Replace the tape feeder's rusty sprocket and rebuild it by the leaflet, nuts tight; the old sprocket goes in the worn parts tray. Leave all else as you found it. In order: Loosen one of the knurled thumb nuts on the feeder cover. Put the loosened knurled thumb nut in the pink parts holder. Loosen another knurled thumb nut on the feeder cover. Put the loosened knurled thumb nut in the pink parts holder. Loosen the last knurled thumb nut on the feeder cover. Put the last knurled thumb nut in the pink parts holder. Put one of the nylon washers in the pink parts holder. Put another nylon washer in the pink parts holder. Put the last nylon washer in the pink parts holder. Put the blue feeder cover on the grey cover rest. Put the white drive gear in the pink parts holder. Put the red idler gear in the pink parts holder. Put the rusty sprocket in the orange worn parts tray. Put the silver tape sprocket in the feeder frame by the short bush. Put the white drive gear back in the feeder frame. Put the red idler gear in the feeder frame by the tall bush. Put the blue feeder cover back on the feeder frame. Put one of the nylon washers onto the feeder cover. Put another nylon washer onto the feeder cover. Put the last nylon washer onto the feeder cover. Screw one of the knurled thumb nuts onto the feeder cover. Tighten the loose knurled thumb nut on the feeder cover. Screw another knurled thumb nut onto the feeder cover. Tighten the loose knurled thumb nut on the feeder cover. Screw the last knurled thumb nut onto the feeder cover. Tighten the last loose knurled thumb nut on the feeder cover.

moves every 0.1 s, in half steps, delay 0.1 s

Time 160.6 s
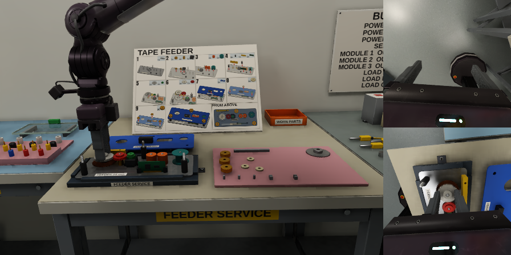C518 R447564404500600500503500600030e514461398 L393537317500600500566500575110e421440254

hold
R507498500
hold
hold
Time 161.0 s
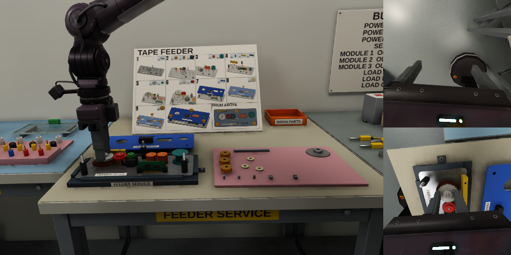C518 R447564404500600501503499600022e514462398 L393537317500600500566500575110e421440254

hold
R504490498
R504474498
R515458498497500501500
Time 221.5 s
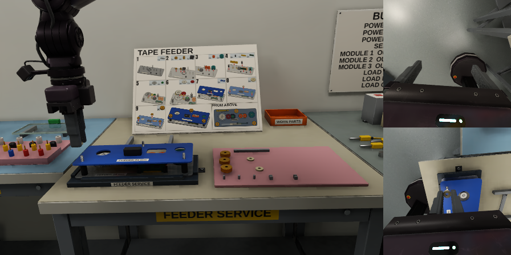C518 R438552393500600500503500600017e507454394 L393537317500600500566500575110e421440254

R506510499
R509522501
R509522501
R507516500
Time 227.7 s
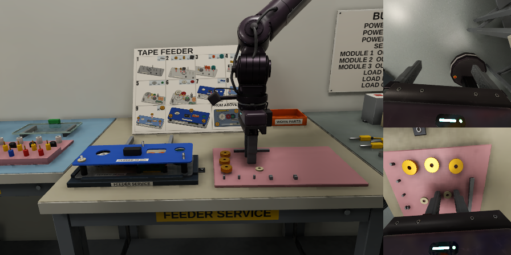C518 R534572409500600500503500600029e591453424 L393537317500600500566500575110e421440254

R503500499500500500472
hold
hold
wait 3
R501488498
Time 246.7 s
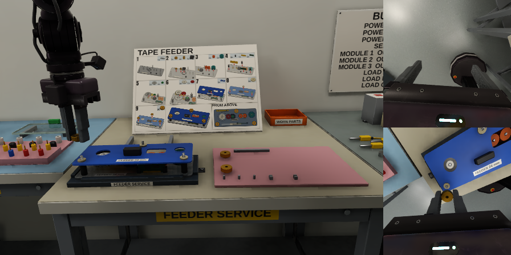C518 R439549393500600500592500460025e504441395 L393537317500600500566500575110e421440254

R506522501500472500500
R506528501500480500500
R506526501
R506520499502498501500
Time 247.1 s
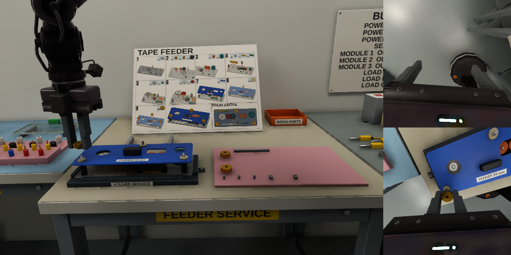C518 R439554393500600500596500473025e503443393 L393537317500600500566500575110e421440254

R504512500
R504506500
R504504500
R506504499
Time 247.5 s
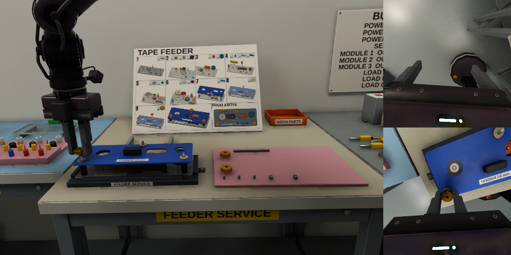C518 R439557393500600501596500474025e502446391 L393537317500600500566500575110e421440254

R506504499
R504506500
R506506499
R506502499
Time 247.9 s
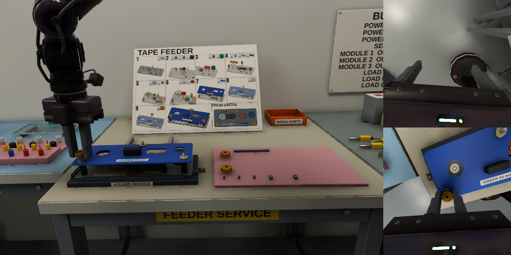C518 R438559393500600501596500474025e502447390 L393537317500600500566500575110e421440254

hold
hold
R506500499499546502500
R506500499499594502500
R504500500499610502500
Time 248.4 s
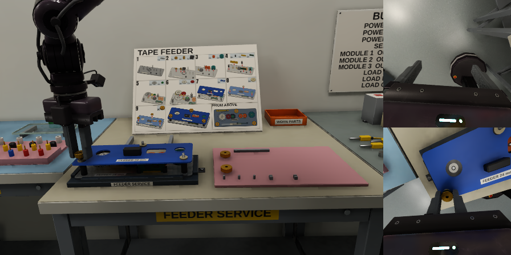C518 R439559393500600500592500461025e503448389 L393537317500600500566500575110e421440254

R504500500499610502500
R504500500500610500500
R504500500500612500500
R504500500499612502500
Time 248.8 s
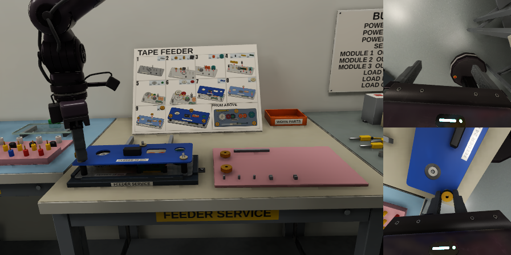C518 R439559393500600500543500410025e504453388 L393537317500600500566500575110e421440254

R504500500499610502500
R504500500499610502500
R504500500502610501500
R504500500502610501500
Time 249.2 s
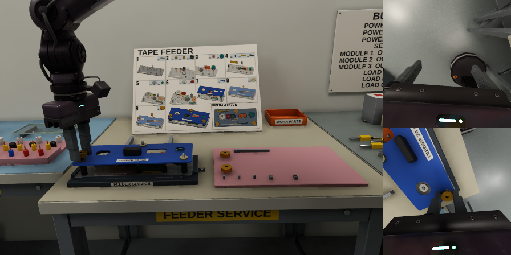C518 R439559393500600500453500412025e505456387 L393537317500600500566500575110e421440254

R504500500501612503500
R504500500499612502500
R504500500499610502500
R504500500502610501500
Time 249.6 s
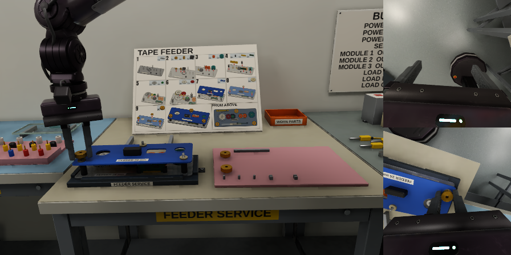C518 R438559393500600500403500476024e506459387 L393537317500600500566500575110e421440254

R504500500500612500500
R506500501499612502500
R506500501501610503500
R506500501500610500500
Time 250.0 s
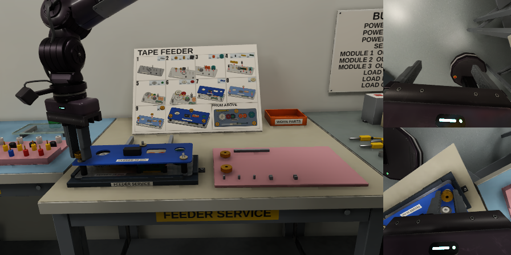C518 R438559393500600500417500556024e507461387 L393537317500600500566500575110e421440254

R506500499500612500500
R506500499502612501500
R506500499502610501500
R506500499499610502500
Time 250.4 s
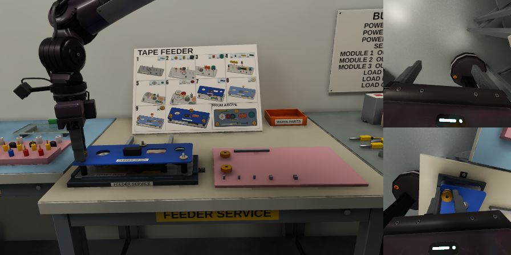C518 R438559393500600500486500599024e509464388 L393537317500600500566500575110e421440254

R506500499499610502500
R506500499500610500500
R506500499500604500500
R506500499500566500500
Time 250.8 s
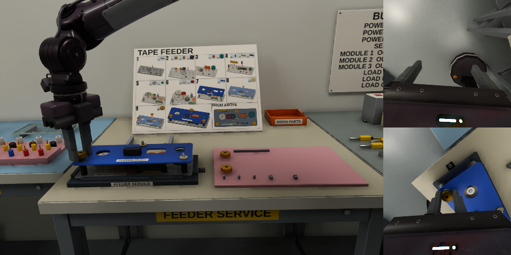C518 R438559393500600500563500577024e512468388 L393537317500600500566500575110e421440254

hold
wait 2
R506500499500500500510
R506500499500500500508
hold
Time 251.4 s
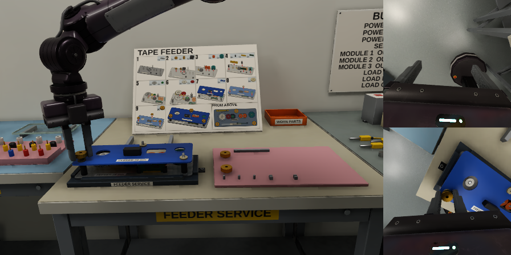C518 R438559393500600500583500556024e513470388 L393537317500600500566500575110e421440254

hold
hold
hold
R506496499502476501500
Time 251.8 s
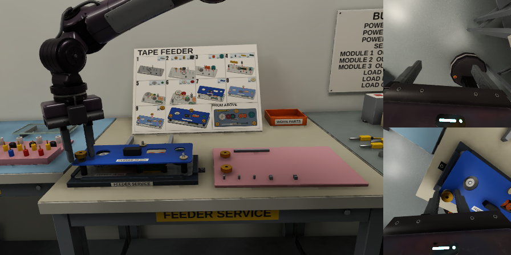C518 R438560393500600500583500556032e513470387 L393538317500600500566500575110e421440254

R506496499502432501500
R504496500500402500500
R504496500500394500500
R504496500500392500500
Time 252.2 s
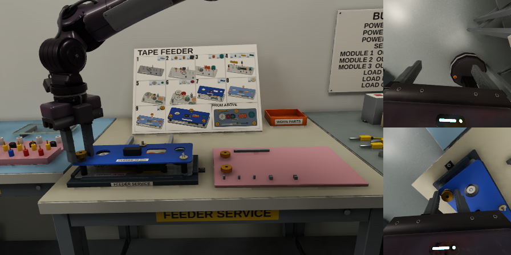C518 R438560393500600501551499586032e512468388 L393537317500600500566500575110e421440254

R506496501500392500500
R506496499500392500500
R506496499500392500500
R506496499500392500500
